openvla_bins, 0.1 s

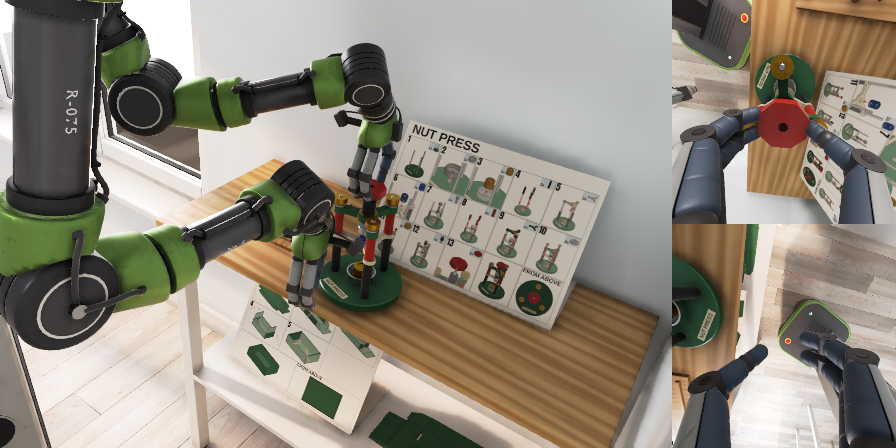R -45 111 1000, -7 84 54, -28 51 -81, 35, tips 0 -26 145, 12 25 146, -12 25 146. L 66 -70 1097, -7 84 53, 53 -42 74, 47, tips 0 31 144, 12 -33 146, -12 -32 146. Base. Camera 770, 7 -84 -55

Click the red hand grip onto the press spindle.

128 128 128 128 128 128 71 128 128 128 128 128 128 128 128 128 128 129 128 128 128 128 65 128 128 128 128 128 128 128 128 128 128 128 128
